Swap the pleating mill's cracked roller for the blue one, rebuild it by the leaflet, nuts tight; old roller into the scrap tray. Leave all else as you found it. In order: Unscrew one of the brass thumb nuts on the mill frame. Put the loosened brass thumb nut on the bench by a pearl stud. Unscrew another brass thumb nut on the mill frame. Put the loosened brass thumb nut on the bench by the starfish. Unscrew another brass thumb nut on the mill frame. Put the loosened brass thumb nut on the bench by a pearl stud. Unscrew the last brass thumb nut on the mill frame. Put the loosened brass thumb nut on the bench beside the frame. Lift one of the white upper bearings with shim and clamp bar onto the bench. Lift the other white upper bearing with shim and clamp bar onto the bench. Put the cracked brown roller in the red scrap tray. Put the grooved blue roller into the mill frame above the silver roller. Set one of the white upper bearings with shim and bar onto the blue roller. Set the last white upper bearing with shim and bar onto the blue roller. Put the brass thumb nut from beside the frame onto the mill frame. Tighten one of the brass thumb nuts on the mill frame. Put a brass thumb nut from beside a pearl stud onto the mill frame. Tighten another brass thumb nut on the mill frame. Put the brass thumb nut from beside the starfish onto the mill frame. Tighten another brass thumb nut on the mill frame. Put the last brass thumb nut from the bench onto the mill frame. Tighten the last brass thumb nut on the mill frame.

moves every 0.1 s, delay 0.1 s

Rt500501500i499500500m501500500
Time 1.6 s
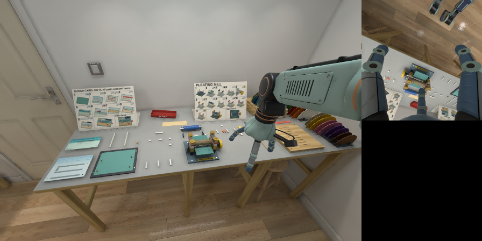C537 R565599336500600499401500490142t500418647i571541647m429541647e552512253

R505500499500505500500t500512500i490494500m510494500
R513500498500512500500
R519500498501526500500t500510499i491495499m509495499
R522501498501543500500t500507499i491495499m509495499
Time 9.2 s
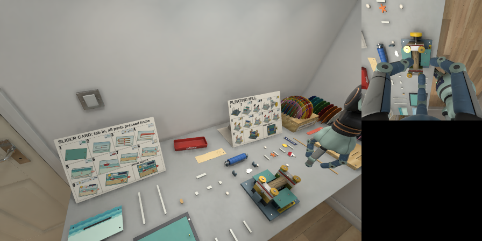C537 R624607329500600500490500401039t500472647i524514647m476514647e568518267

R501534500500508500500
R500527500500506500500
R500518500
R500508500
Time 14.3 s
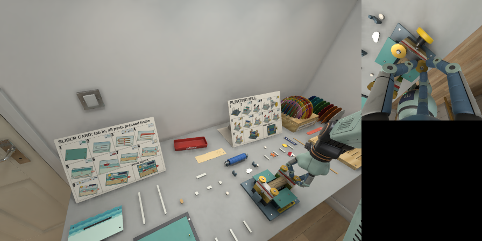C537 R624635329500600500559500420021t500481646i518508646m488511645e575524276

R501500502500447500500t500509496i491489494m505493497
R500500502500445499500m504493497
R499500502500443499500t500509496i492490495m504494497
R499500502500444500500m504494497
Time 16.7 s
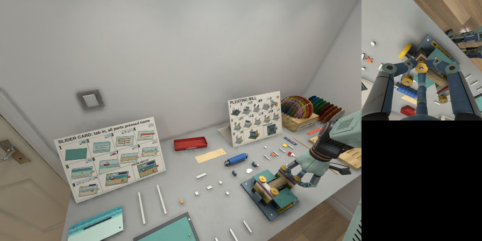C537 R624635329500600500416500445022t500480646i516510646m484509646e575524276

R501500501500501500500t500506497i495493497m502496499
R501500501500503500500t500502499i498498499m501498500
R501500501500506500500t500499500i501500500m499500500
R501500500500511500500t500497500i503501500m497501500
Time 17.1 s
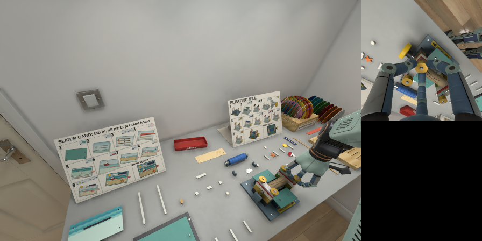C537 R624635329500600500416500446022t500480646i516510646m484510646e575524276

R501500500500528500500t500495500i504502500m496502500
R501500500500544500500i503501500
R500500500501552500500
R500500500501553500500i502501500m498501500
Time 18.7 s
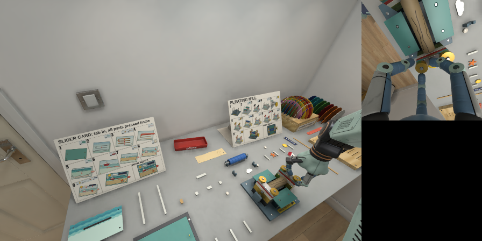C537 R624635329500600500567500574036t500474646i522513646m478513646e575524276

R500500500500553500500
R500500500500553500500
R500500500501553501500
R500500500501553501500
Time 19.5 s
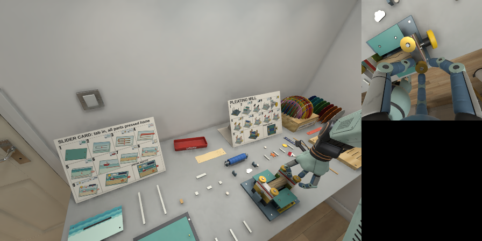C537 R624635329500600500579500439036t500474646i522513646m478513646e575524276

R500500500500530500500
R500500500500511500500
hold
hold
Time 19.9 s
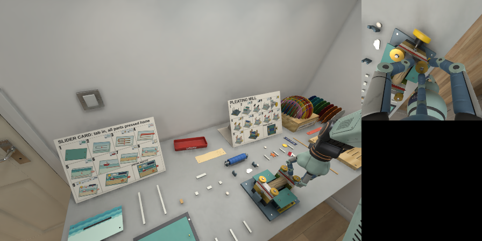C537 R624635329500600500542500409036t500474646i522513646m478513646e575524276

Rt500505500i496497500m504498500
R500500500500499500500t500502500i499499500m501500500
R500500500500498500500t500505498i493496497m507496497
R500500500500498500500t500504500i497498500m504498500
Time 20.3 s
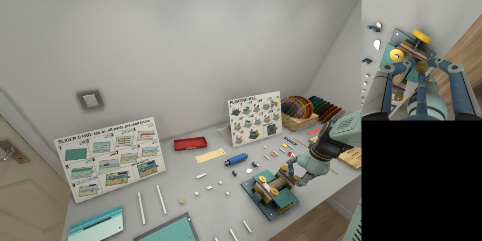C537 R624635329500600500543500410031t500477646i520512646m480512646e575524276

R500500500500495500500t500503501i498499501m502499501
R500500500500491500500i503502502m497502502
R500500500500481500500t500501499i498499499m503498499
R500500500500471500500t500505497i493496496m508495496
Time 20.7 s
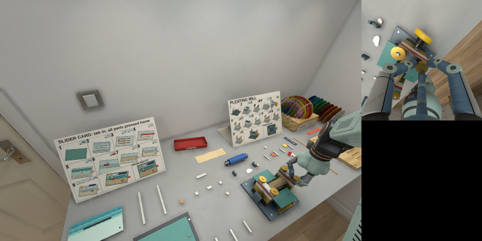C537 R624635329500600500553500415027t500480647i519511647m481511647e575524276

R500500500500460500500t500507496i489494494m512493494
R500500500500450500500t500508496i489493494m511494494
R500499500500445500500t500509496i489493495m512494494
R500499500500445500500t500510496i488492494m514493493
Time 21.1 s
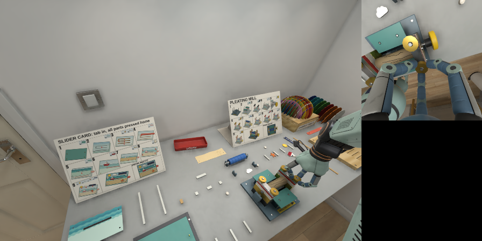C537 R624635329500600500593500464022t500481645i516510645m483509645e575524276

R500499500500445500500t500511495i486491493m516492492
R500499500500445499500i486491492m517492491
R500500500500445499500t500512494
R500500500500446500500
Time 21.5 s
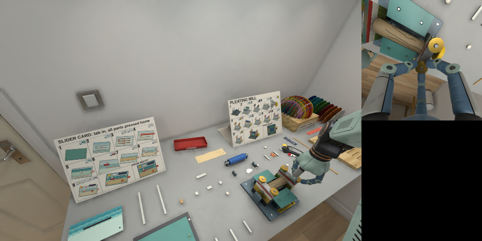C537 R624635329500600500590500545021t500482645i516509645m483509645e575524276

R501499500500446500500
R501499500500445500500
R500500500500445499500
R501500500500445499500
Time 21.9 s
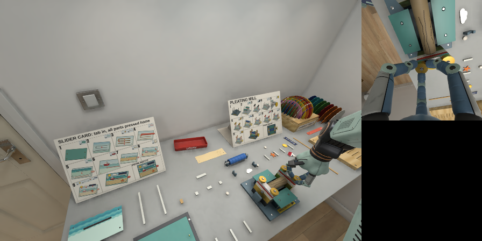C537 R624635329500600500529500596021t500482645i516509645m484509645e575524276

R501499500499445499500
R501499501499445499500
R500500501500446500500
R500500500500446500500
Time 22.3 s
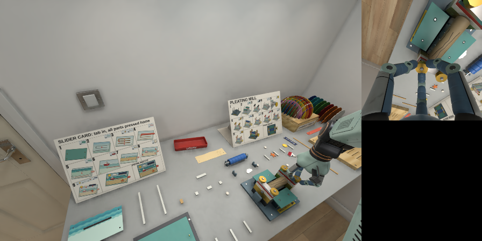C537 R624635329500600500449500586021t500482645i517509645m484509645e575524276

R500500501500445500500
R500500501500445499500
R500500501500445499500
R500500501500445499500
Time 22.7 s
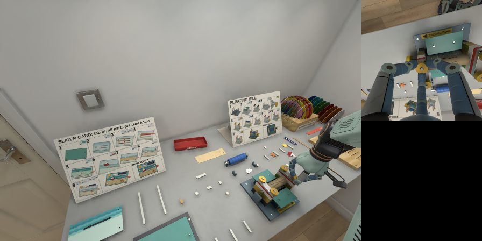C537 R624635329500600500402500522021t500482645i517509645m484509645e575524276

R500500501500445500500
R500500500500448500500t500511495i485492492m515491492
R500500500500467500500
hold
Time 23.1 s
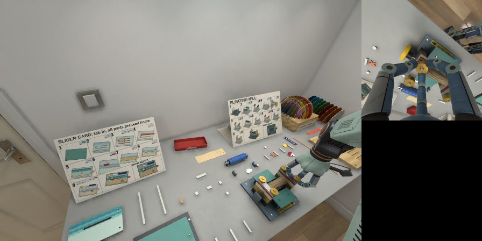C537 R624635329500600500414500448021t500482645i516509645m484509645e575524276

hold
hold
R500500501500501500500t500506497i492496496m508495496
R500499501500502500500t500501500i499500500m501500500
R500499500500505500500t500498500i502501500m498501500
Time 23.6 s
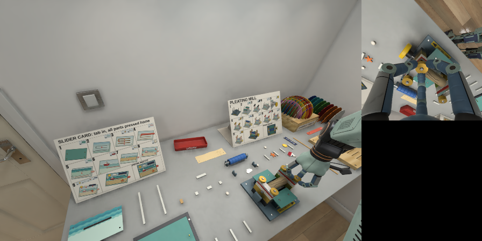C537 R624635329500600500416500445021t500482645i517509645m483509645e575524276

R500499500500511500500t500496500i503502500m497502500
R500500500500528500500t500496500i503501500m497501500
R500500500500545500500t500497500i502501500
R500500500500553500500t500498500i502501500m497501500
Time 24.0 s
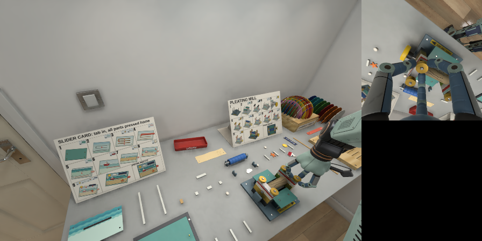C537 R624635329500600500406500465029t500478645i520511645m481511646e575524276

R500500500500554500500t500497501i502502501m497502501
R500500500500554501500t500497501i502502501
R500500500500555501500i502502501
R500500500500555500500m499501500
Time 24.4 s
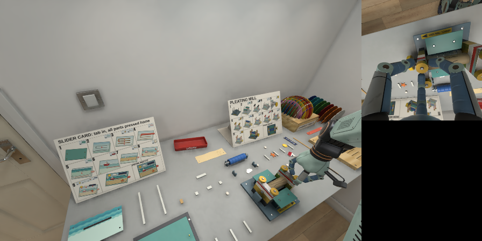C537 R624635329500600500415500552036t500474646i522513646m477513647e575524276

R500500500500555500500t500499500
R500500500500555500500
R500500500500554500500
R500500500501555501500
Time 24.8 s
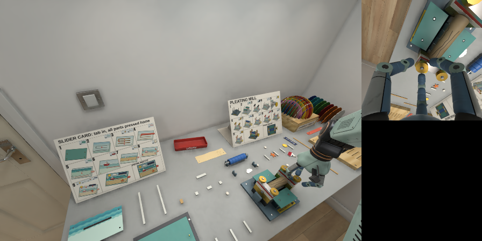C537 R624635329500600500470500595038t500473646i523514646m477513647e575524276

R500500500501555501500
R500500500500554500500
R500500500500555500500
R500500500500555500500
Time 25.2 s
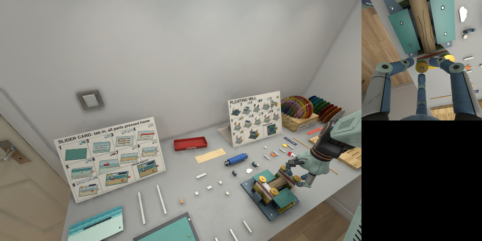C537 R624635329500600500549500587038t500473646i523514646m477513647e575524276

R500500500501555501500
R500500500501554501500
R500500500500555500500
R500500500500555500500
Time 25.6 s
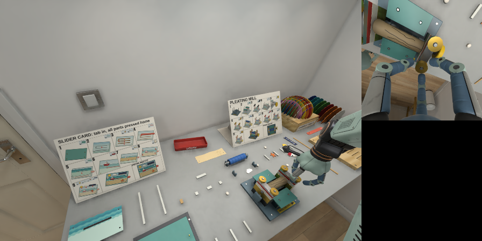C537 R624635329500600500599500514038t500473646i523514646m477513647e575524276

R500500500500555500500
R500500500500555500500
R500500500501555500500
R500500500501555500500
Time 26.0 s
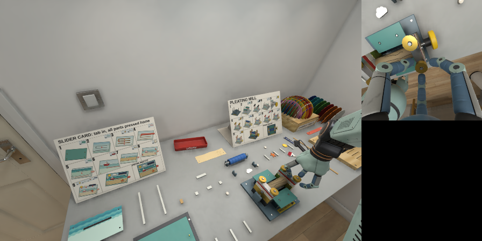C537 R624635329500600500583500445038t500473646i523514646m477513647e575524276

R500500500500551501500
R500500500500531501500
R500500500500511500500
hold
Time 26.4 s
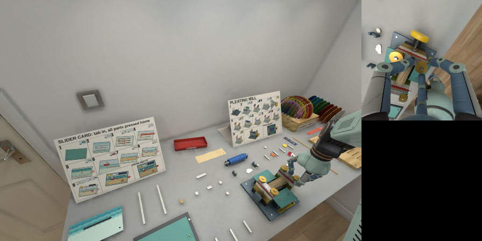C537 R624635329500600500530500405038t500473646i523514646m477513647e575524276

hold
Rt500505500i495497500m505497500
R500500500500499500500t500503500i499499499m502499499
Rt500505498i492495497m508496497
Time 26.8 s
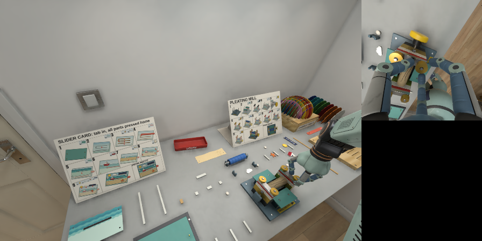C537 R624635329500600500529500404033t500475646i521512646m479512647e575524276

R500500500500498500500t500504500i496498500m504498500
R500500500500495500500t500503501i498499501m502499501
R500500500500491500500i502501501m497502501
R500500500500481500500t500504500i503501500
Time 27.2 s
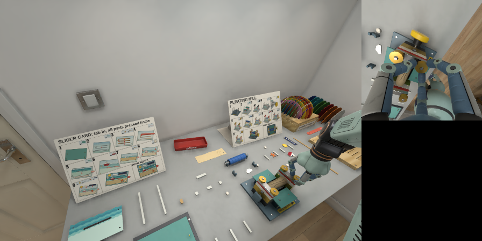C537 R624635329500600500536500407026t500479647i518511646m481511647e575524276

R500500500500471500500t500502499i498498499m503498499
R500500500500460500500t500507497i490494496m512493496
R500500500500452500500t500512494i483490492m518489492
R500500500500449499500t500515493i483490491m518490490
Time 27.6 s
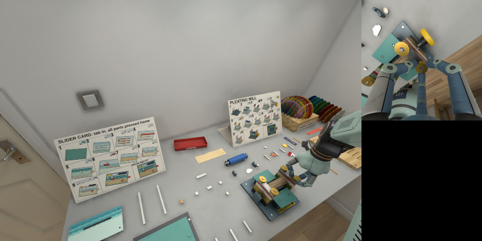C537 R624635329500600500574500433022t500481646i516509645m483510646e575524276

R500500500500448499500t500514493i484492491
R500500499500449500500i485492492
R500500499500448500500
R500500499500448500500
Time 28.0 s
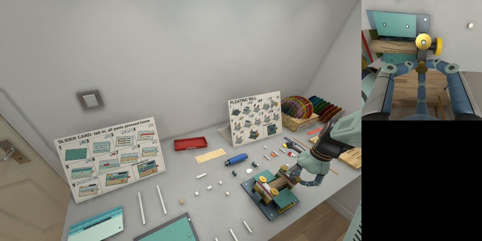C537 R624635329500600501600500504021t500482646i516508645m484509646e575524275

R500500500499448499500
R501500500499448499500
R501500500500448500500
R501500500500449500500i484493492m516489491
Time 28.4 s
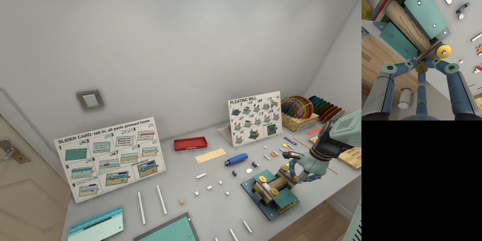C537 R624635329500600500568500574021t500482646i516508645m484510645e575524276

R501500500500448500500
R501500500500448499500
R501500500500448499500
R501500500500448499500
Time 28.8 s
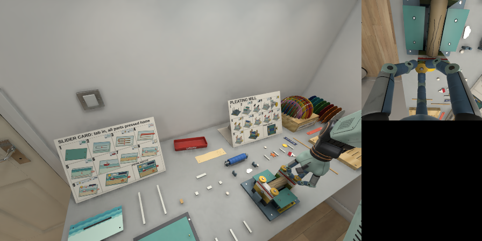C537 R624635329500600500487500599021t500482646i516508645m483509646e575524275

R501500501500448500500
R501500501499448500500
R501500501500448499500
R501500501500448499500
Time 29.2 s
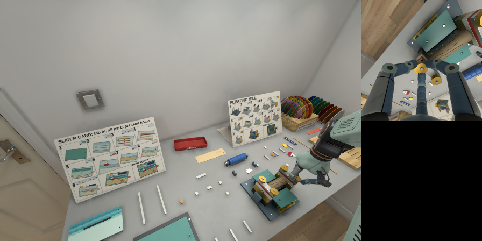C537 R624635329500600500428500569021t500482646i516508645m483509646e575524276

R501500501500448499500
R501500501500448500500
R500500501500448500500
R500500501500448499500
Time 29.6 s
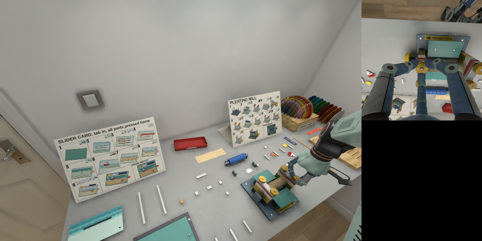C537 R624635329500600500400500499021t500482646i516508645m483509646e575524276

R500500501500451499500
R500500501500470500500
R500500501500488500500
hold
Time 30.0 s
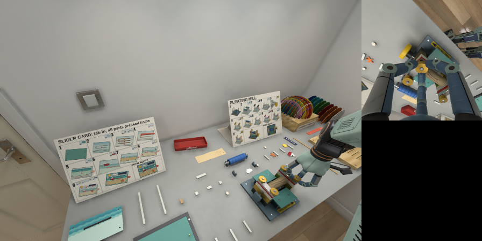C537 R624635329500600500416500445021t500482646i515508645m483509646e575524276

hold
R499500501500502500500t500510496i488494494m513491493
R499500501500503500500t500503499i496498498m505497498
R499499501500506500500t500499500i501501500m499501500
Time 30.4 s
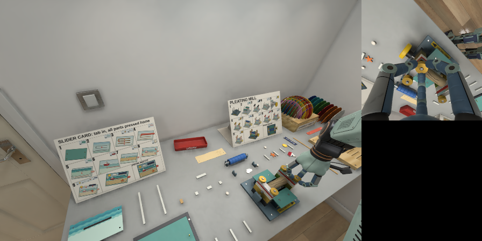C537 R624635329500600500416500445021t500481646i516508645m483509646e575524276

R500499501500512500500t500497500i502502500m497502500
R500500500500528500500t500496500i503503500m496502500
R500500500500545500500
R499500500501553500500
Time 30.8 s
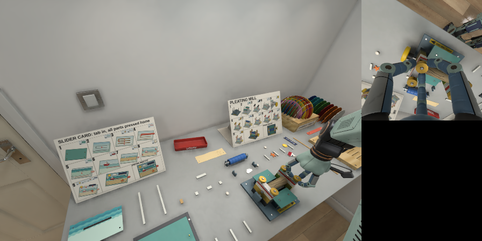C537 R624634329500600500404500473029t500478646i519510645m480512646e575524275

R500500500501554500500t500498500i502501500m498501500
R500500500500555501500t500498500i502501501
R500500500500555501500t500498500i502501501
R500500500500554501500
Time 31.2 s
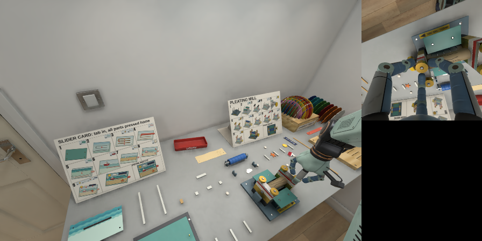C537 R624634329500600500415500552034t500475646i521512646m478513646e575524275

R500500500500554500500i501501500
R500500500500554500500i501501500
R500500500500553500500
R500500500501554501500
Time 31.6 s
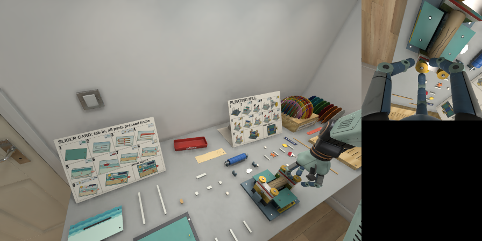C537 R624634329500600500479500598035t500474646i522513646m478513646e575524275

R500500500501555501500
R500500500500554500500
R500500500500554500500
R500500500500555501500
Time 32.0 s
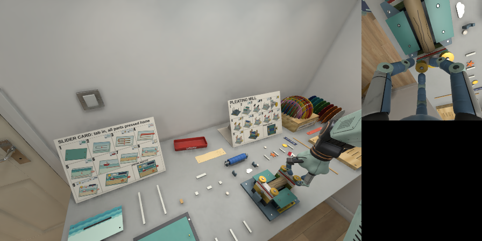C537 R624634329500600500557500582036t500474646i523513646m478513646e575524275

R500500500500554501500
R500500500500554500500
R500500500500555500500
R500500500501555500500
